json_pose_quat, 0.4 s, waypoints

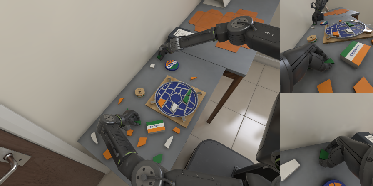R 703 -319 13, 25 23 -94, 68 -74 0, 21, tips 13 16 104, 13 63 105, 5 37 62, -8 34 55, -18 33 50. L 552 140 13, -44 -17 -88, -37 93 0, 5, tips 13 -27 105, 13 -53 105, 5 -37 61, -8 -34 54, -18 -33 49. Base. Camera 301 350 757, 39 -40 -83, -81 -58 -9
{"right": {"position": [0.703, -0.319, 0.013], "rotation": [0.062, -0.917, -0.359, -0.163], "gripper": 0.021, "thumb": [0.013, 0.016, 0.104], "index": [0.013, 0.063, 0.105], "middle": [0.005, 0.037, 0.062], "ring": [-0.008, 0.034, 0.055], "little": [-0.018, 0.033, 0.050]}, "left": {"position": [0.552, 0.140, 0.013], "rotation": [0.237, 0.182, -0.953, 0.046], "gripper": 0.005, "thumb": [0.013, -0.027, 0.105], "index": [0.013, -0.053, 0.105], "middle": [0.005, -0.037, 0.061], "ring": [-0.008, -0.034, 0.054], "little": [-0.018, -0.033, 0.049]}, "base": [0.000, 0.000, 0.000]}

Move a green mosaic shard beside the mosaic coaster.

{"right": {"position": [0.703, -0.320, 0.013], "gripper": 0.012, "thumb": [0.013, 0.021, 0.104], "index": [0.013, 0.055, 0.106]}, "left": {"gripper": 0.009, "thumb": [0.013, -0.024, 0.105], "index": [0.013, -0.056, 0.105], "ring": [-0.008, -0.034, 0.055]}}
